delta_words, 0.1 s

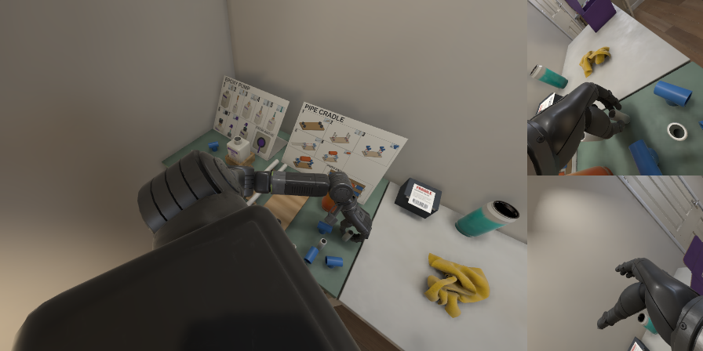R 525 95 -18, 23 0 97, 96 -15 -22, 96, tips 15 -12 123, 21 106 124, 4 106 125, -13 107 122, -28 104 102. L 303 644 252, 0 100 0, -84 0 54, 21, tips 15 -29 125, 24 -64 125, 6 -64 125, -10 -40 66, -22 -39 60. Base. Head 61 51. Camera 695, 0 78 63, 100 0 0

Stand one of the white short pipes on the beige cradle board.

R right 0 tipaway 0 L up 1 close 14t501492498i499505499m500505498r500500499l501500499 B500500500
